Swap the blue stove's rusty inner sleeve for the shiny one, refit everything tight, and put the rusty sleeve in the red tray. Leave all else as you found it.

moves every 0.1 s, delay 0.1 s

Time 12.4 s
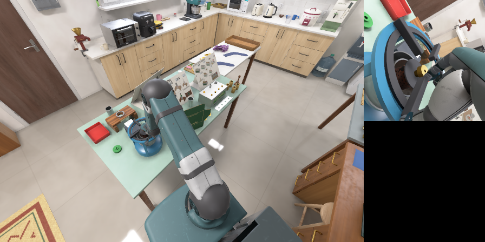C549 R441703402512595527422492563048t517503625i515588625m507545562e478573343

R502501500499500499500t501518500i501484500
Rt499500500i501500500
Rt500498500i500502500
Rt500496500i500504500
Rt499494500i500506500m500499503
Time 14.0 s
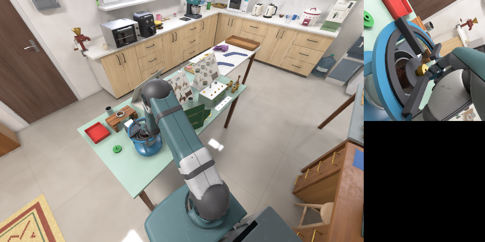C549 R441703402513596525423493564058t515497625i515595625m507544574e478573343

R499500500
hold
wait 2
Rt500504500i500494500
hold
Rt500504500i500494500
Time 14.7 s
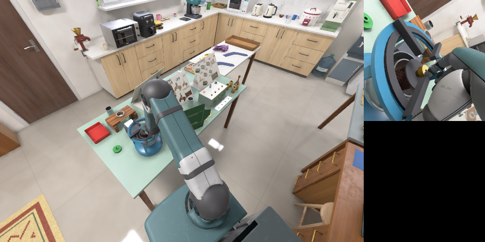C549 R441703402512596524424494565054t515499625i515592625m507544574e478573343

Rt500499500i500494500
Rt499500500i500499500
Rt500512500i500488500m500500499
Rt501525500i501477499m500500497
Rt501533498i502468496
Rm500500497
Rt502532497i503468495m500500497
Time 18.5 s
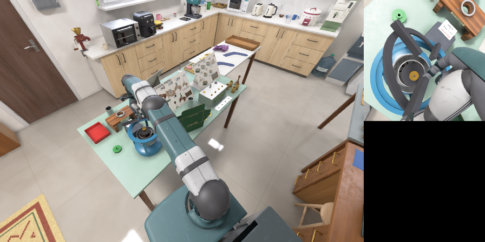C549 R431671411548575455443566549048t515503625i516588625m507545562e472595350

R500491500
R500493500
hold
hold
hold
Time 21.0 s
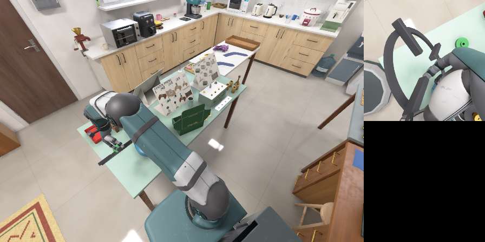C549 R411678353568567469437574522048t516504625i516588625m507545562e456574324

R500541499
R501541501
R501541501500500501500
R501541501500500500500
R500539501
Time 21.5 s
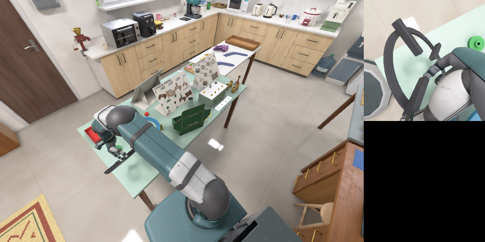C549 R411702353569565469438575521048t516504625i516588625m507545562e450591327

R500536501
R501529501
R501522501500500501500
R500515501
R500511501
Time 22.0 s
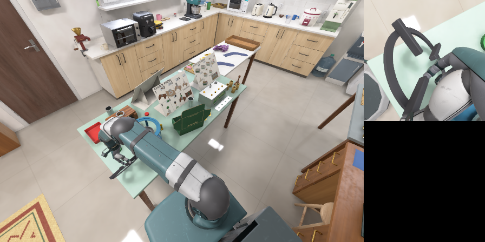C549 R411719353569565468439576521048t516504625i516588625m507545562e448604329

R500509501
R502508501
R505508500502500504500
R510507498504499507500
R515508495507497511500
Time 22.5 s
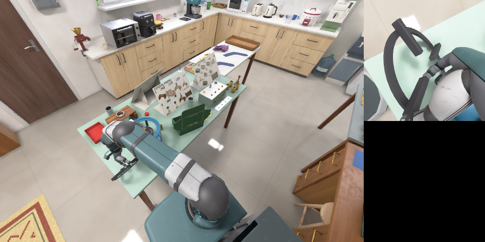C549 R412725352568567470436574522048t516504625i516588625m507545562e448604329

R518511493509496513500
R519513493509496514500
R519515493510496514500
R518516493510496514500
R516517493511496514500
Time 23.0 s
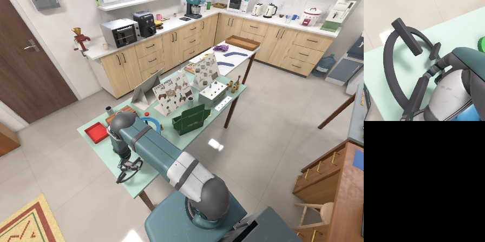C549 R421733349551585487419553527048t516504625i516588625m507545562e451593329

R515518494511497513500
R514518494511497513500
R512518495511497513500
R511519495511498514500
R510520495511499514500
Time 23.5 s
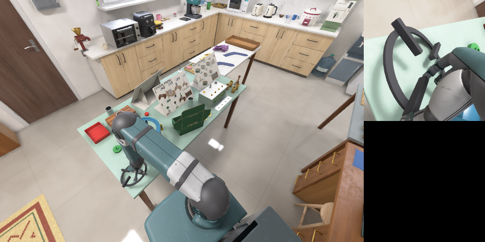C549 R428744347530595507408527530048t516503625i517588626m507545562e450600331

R509520496511499514500
R507518497510499512500
R505516498509499511500
R503513498507500509500
R502510499506500507500
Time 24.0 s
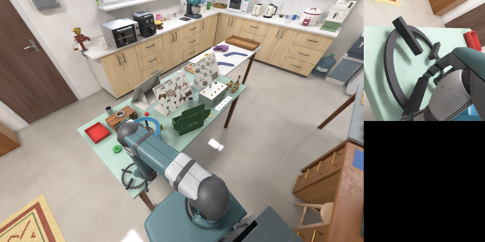C549 R431755346509596525405501531048t516503625i517588626m507545562e449616332

R502507499504500506500
R502505499503500504500
R501502499502500503500
hold
hold
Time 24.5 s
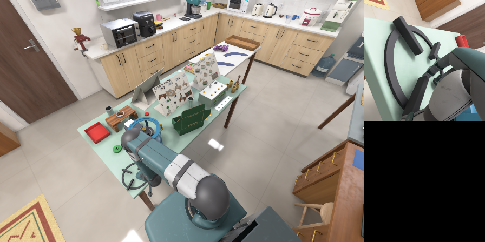C549 R432758346502595531405492531048t516503625i517588626m507545562e450622332

R500500500500500500500t501524499i500475497
R499499500t501508500i500491500
Rt500499500i500501500
R500498500t500497500i500503500
R501491499t500496500i500506500
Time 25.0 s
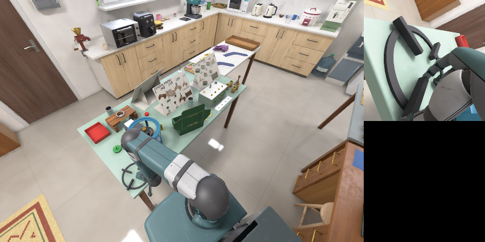C549 R432758346502595531405492531052t516501624i517589625m507545562e450621332

R500483500t500492500i500510500m500499505
R500474501499502501500t499495500i499509500m500499506
R500466503497505503500i499504500m500500507
R501460507495509506500m500500506
R501457512494513508500m500500505
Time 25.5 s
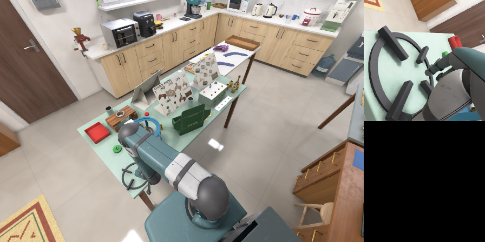C549 R432745347500596528407490536063t515494624i516599626m507544569e451606333

R501459514494514508500m500499504
R501462514494514508500
R501464514494514509500
R501466514493514509500
R502468514493514509500
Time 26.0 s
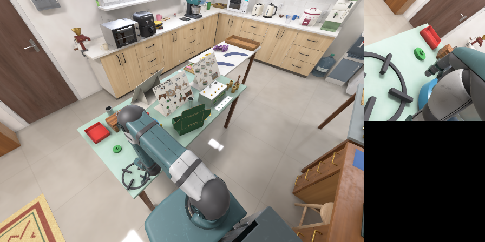C549 R431724353490598517422482560062t515494624i516599626m507543574e457587335

R502469513494513510500
R501470514494513510500
R501471514494513510500
R501472514494513510500
R502472514494513510500
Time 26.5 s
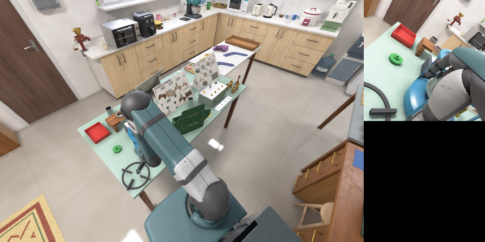C549 R431707360475596509443478579062t515494624i516599626m507543574e465574334

R501473514494513510500
R502473515494513510500
R501475518494513511500
R501478520495513511500
R501487524495513510500
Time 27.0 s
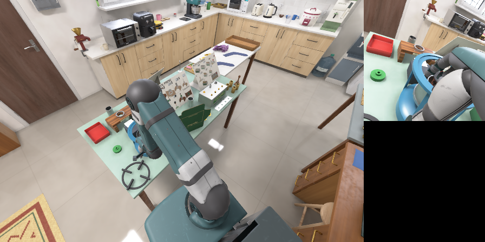C549 R431693369458591506469479593062t515494624i516599626m507543574e472564333

R501496528495513510500
R501503531495513511500
R501507532495513511500
R501509533495513511500
R501510534495512511500
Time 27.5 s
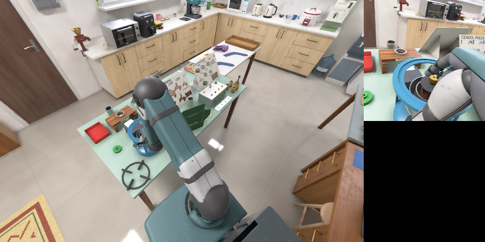C549 R430692384443581509495486599062t515494624i516599626m507543574e475570339

R502512536496512511500
R502513538496512512500
R502513539496512511500
R502513539496511510500
R502511534497509508500
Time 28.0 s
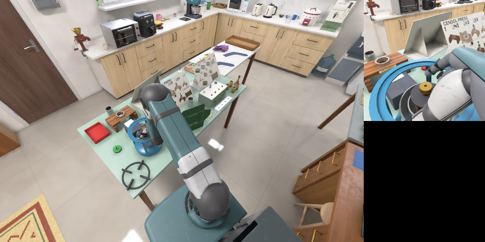C549 R430698404430569517519496598062t515494624i516599626m507543574e476582347

R501509527498506506500
R502505515
hold
R502499500501500500500
hold
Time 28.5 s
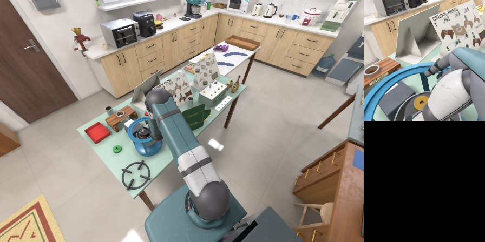C549 R430701413426564521527500596062t515494624i516599626m507543574e477586350

R500500500500500500500
R500501500t500506500i499495500
R500507500t500512500i499489500
R500513500t500511500i500489500
R500514501t500510500i500491500
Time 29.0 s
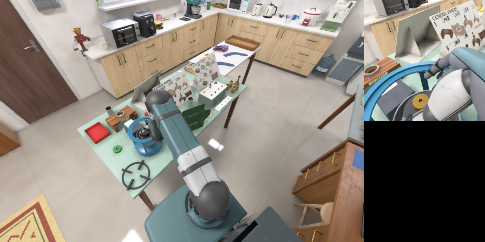C549 R430704414426564521527500596047t515504625i515589626m507543574e476589351

R501512500t500510500i500490500
R501509499t500510500i500490500
R501507500t500501500i500500499
Rt501511499i501489499m500500498
Rt500502500i500497500m499500500
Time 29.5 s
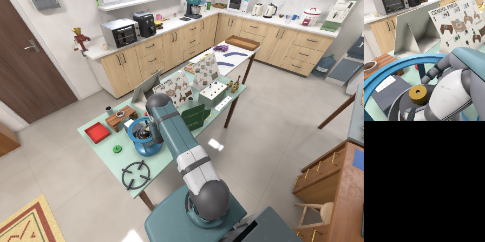C549 R430709414426564521527500596032t515515625i515579625m507543574e476593352

Rt500503500i500497500
hold
Rt500504500i500495500
R500501500i500495500
Rt500505500i500495500
Rt500505500i500495500
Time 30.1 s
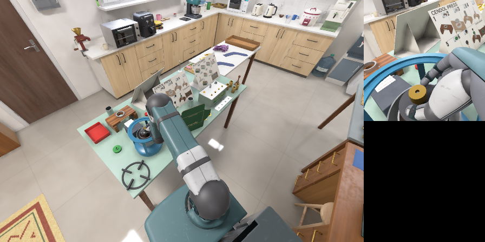C549 R430709414426564521527500596022t515521625i515572625m506543574e476593352

Rt500505500i500495500
Rt500505500i500495500
Rt500505500i500495500
Rt500500499i500495500
Rt500502499i500498499
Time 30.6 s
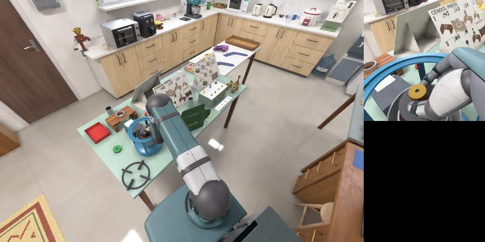C549 R430709414426564521527500596014t515526625i516566626m506543574e476593352

Rt501511497i501491497m500500499
Rt501520495i502483494m501500497
Rt502526492i503478492
Rm500500497
Rt502524492m500500497
Rm500500497
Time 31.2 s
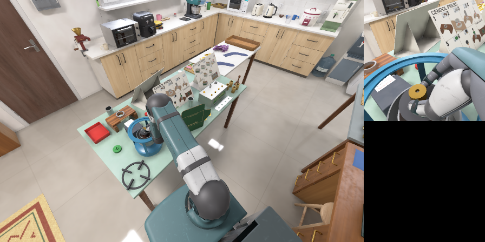C549 R430709414426564521527500596011t516527624i515564625m506543570e476593352

Rm500500497
hold
R500499500500500499500m500500497
R499498500498497494500
R499498501497494488500m500500497
R498497501497492486500
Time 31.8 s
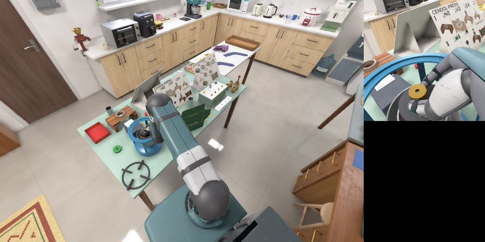C549 R430709414430569518524500597011t516527624i515564625m507543565e476591351

R498497501497491485500
R498497501497491485500t500524492m500501499
R498497501498490486500
R497497501499489487500
R497498501499489487500
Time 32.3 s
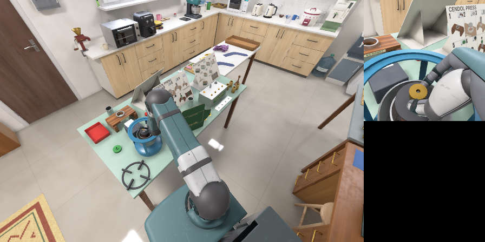C549 R430709414449586504508500600012t516527624i515564625m507544563e477585350

R497498501500488487500t500522493i504481493m500501499
R497498501500488488500t500524492i504479492
R497498501501488488500
R498498501501487489500
R497499500502487489500
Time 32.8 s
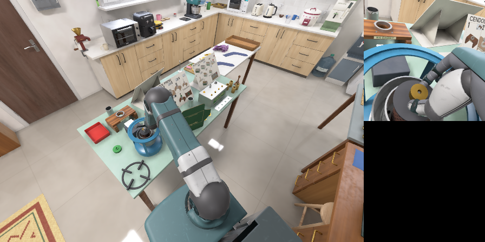C549 R430708414470595496485500599012t517527624i516563625m507545562e476584349

R497499500503486490500
R497499500503486490500
R497499499503486490500
R497499499504486491500
R497499499504486491500
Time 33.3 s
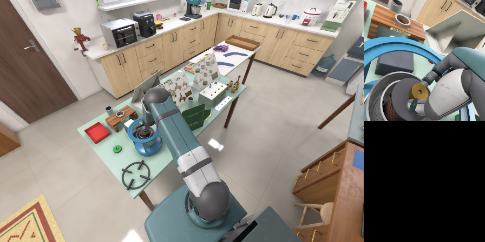C549 R429708414490599496461500592012t518527624i516563625m507545562e476584348

R497499499504486491500t497524492
R497499498505486491500
R498499498506486492500
R498500498506486492500
R499500499506486492500
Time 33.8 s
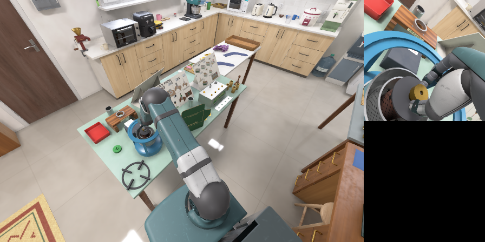C549 R429708414506600505438499579012t514528624i517564625m507545562e474584347

R499500499507486493500
R499500498507487493500
R500500498507488493500
R500500499504492496500t503523492
hold
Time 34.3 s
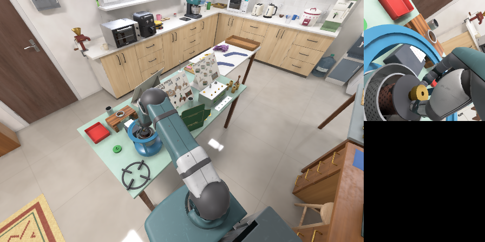C549 R429708414515597520421500562012t514528624i517564625m507545562e473584347

hold
R501499500500500500500t502518495i501484495
Rt500506499i500494499
R501498500t500499500i501501500
R502498500499501500500t500497500i501503500
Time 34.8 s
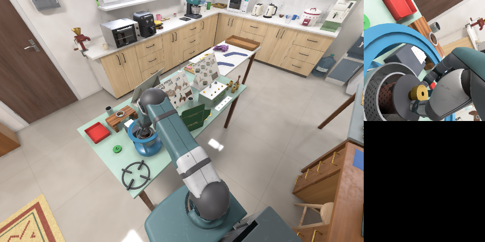C549 R429708414516597521421500561014t514527625i516565625m507545562e473583346

R506496498495504500500t500495500i501504500
R511494494491508501500t500483500i499517500m500499505
R514494492490511501500t501474500i499531499m500498507
R516494492489512501500t502472500i500539494m500499508
R515495493489512501500t501480499i500528494m500500506
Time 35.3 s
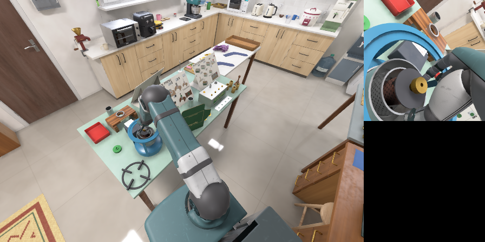C549 R434705410516599504431508572055t515502625i516600625m507543569e476579346

R514495494490511500500t501486498i500508498m500500505
R513496493490511500500t500493498i499496501
R514497493490512500500i499494503
R514498493490512500500
R513498494491511500500
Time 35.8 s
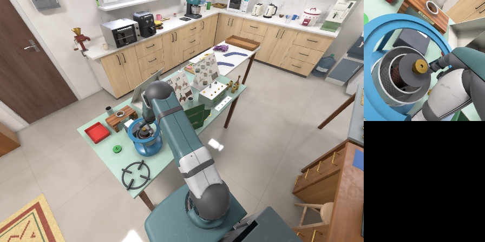C549 R441704405514597482448523582072t515488623i515606623m507543574e479576346

R508499496494507500500
hold
R501500500
hold
R500500500500500500500
R500502500
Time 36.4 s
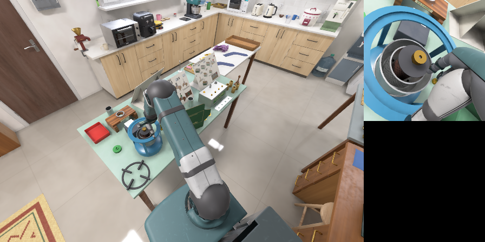C549 R443703404513596476453527584072t515488623i515605624m507543574e480575346

R500507500
R501511501
R500509501
R497505504
R491503512500499500500
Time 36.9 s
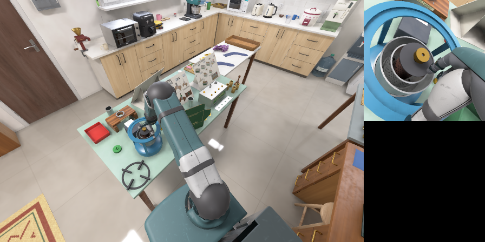C549 R443707405513596477453527584072t515488623i515605624m507543574e479578348

R484503517i501501500
R477503513499497499500
R475503504499496499500
R476503495499496500500
R480503486499496500500i500505498
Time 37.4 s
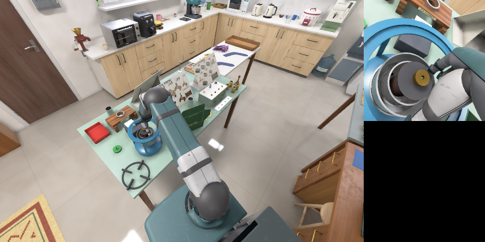C549 R432707409514597478449526582070t515488623i515602625m507543574e474584348

R487503478499496499500i500506498
R495502474499496499500
R506501472
R515501475499500500500
R522502483499502500500
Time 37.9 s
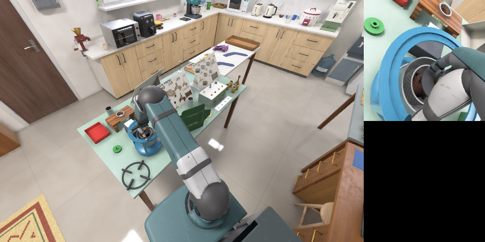C549 R432707397515597479445526579074t515488623i515610622m507543574e473578344

R526501493499504499500i500497501
R527501504499505499500
R523502514499505499500i499496501
R516502522499505499500
R507502527498504499500
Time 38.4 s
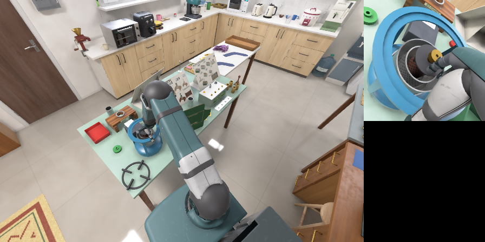C549 R442706400513597478451526583072t515488623i516606623m507543574e478576346

R497502528i499499500
R488503524
R481503517499498500500
R478503508499497500500i497501499
R477503499499496500500i498502499
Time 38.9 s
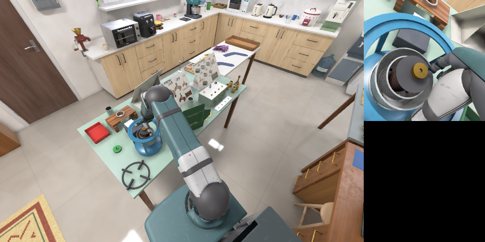C549 R435706410514596477450526583069t515488623i515600625m507543574e476583349

R479503489499496500500i499502499
R485503480499496499500i500502500
R494503474499496499500i501501500
R503503472i502498501
R512503475i503497501
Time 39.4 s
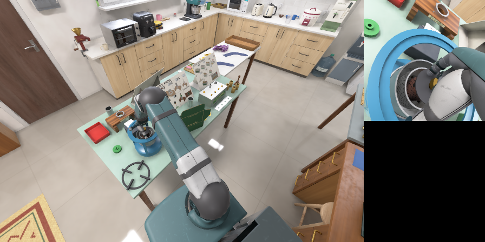C549 R430706400515597479445526579069t515488623i514601624m507543574e473580344

R520503481499501499500i503495502
R525503489498503499500i502495502
R527503500498505499500i501494502
R524503510498505499500i501494501
R518503519498505499500
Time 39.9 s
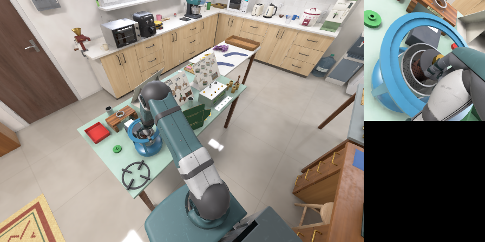C549 R441706398513597478450525583067t515488623i517596626m507543574e477575345

R509503525498504499500i500497500
R500503527
R490503525499500499500i499500501
R481503519499498499500
R475503510499497499500i501505500
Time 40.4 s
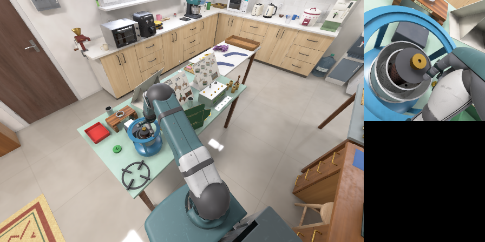C549 R438706410513596477452527584064t515488623i514590627m507543574e477582349

R473503498499496500500i502506498
R475503488500495500500i502506498
R482503479499495499500i502506498
R491503474499496499500i501504499
R500503472499497499500i501502500
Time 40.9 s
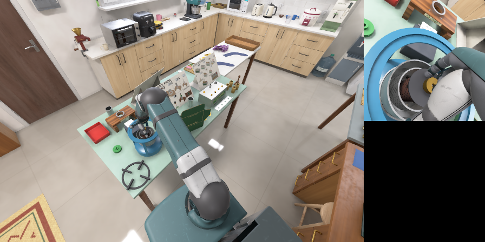C549 R429706404515597478446526580067t515488623i515596625m507543574e473582346

R509503473i502500501
R517503478499500499500
R523503486499502499500i503498501
R525503496498504499500
R523503506498505499500i501496501
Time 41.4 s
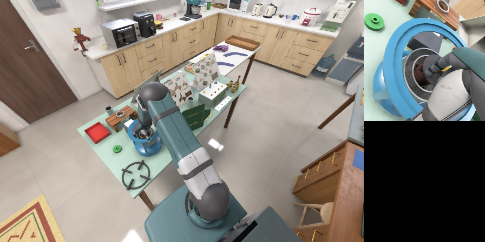C549 R438706396514597479448525581069t515488623i517600625m507543574e476575344

R519503516498505499500i500496501
R512503524498504499500
R502503527i499498500
R492503526499501499500
R483503521499499499500i500504499
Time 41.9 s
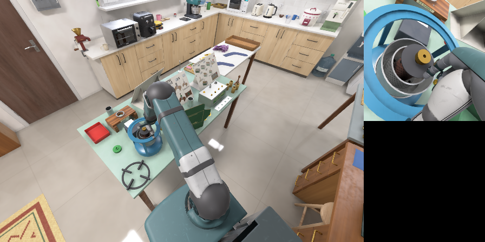C549 R441706407513597477453526584064t515488623i515591627m507543574e478579348

R477503513499497499500
R474503501499496500500i501505499
R475503491499496500500
R480503482499495499500i501501500
R488503476499495499500
